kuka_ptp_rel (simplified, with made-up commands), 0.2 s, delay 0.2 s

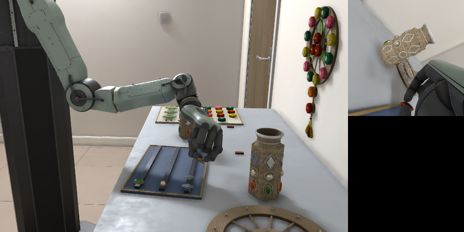R joints -49 17 86 -53 -78 37, 596 314 50, 30 -40 -87, 95 11 28, 2, tips 22 41 129, 25 69 131, 8 54 75, -14 52 67. Torso joints 644. Camera 1261 -188 431, -82 50 -29, 52 85 1

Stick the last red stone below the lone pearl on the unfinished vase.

PTP_REL {A1 -1.09, A2 2.83, A3 -5.98, A4 -3.14, A5 3.03, A6 -3.30}
GRIP(0.0)
